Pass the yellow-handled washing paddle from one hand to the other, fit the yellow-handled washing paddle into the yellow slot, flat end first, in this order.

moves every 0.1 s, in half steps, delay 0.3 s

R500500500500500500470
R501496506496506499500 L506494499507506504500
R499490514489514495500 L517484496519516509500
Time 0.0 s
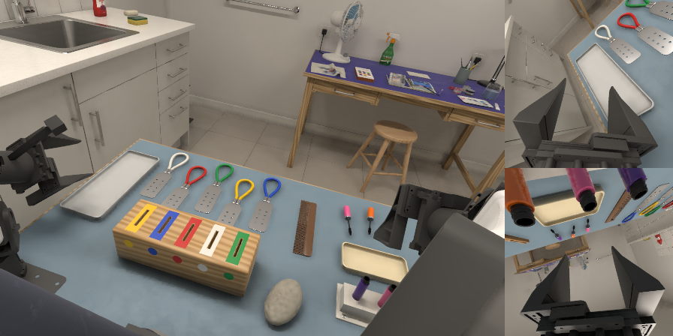C535 R577597342492558581402479506075 L421599384537550579550561438075

R482490523476520496500 L528472494530526513500
R460494530464520498500 L537462492541534518500
R445500532453522497500 L544458490545540519500
R434512527444524501500 L548460487546542521500
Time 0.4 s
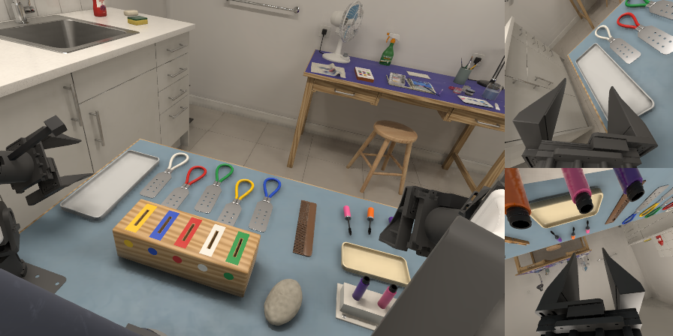C535 R576597342492560580403479506045 L421598383537549579548563439075

R424522527438526500500 L550460487546542521500
R414520533439528498500 L553462486548542522500
R407516546446528493500 L553456486548542522500
R400514557455528489500 L548446487550540522500
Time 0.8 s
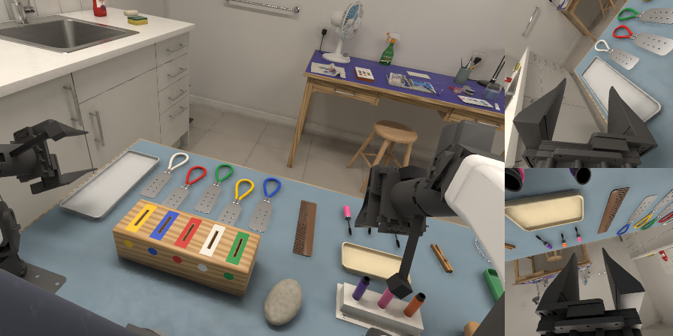C535 R564597349492573568402481509045 L427593383546538580533576444075

R395516561466526488500 L548440487552540523500
R393520563475526486500 L546440486554540523500
R389520562481524485500 L546440486556540524500
R386518563483524486500 L546440488556540524500
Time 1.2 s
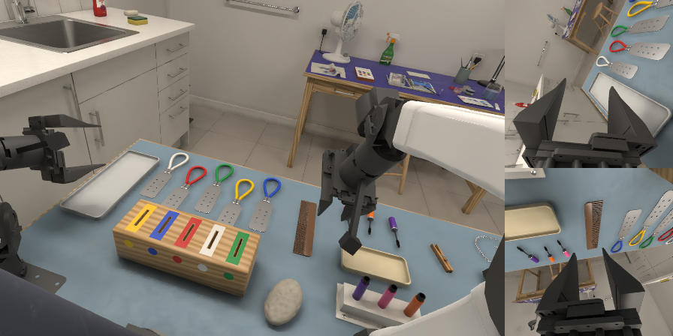C535 R547599358496588548402486516045 L434587381558528577516588456075

R385516569487522487500 L546440488556540524500
R384516575489520485500 L544442488556540524500
R389518570491518486500 L540446487553538521500
R399518562 L536448488549536518500
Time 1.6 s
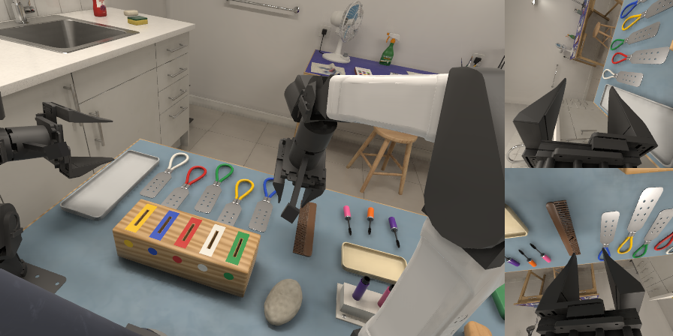C535 R528602368503592539402494521045 L440582379569519570502596472075

R420516545493512488500 L531454489542530514500
R446512530 L527460492536526513500
R472508516 L520468494
R491506504494508492500
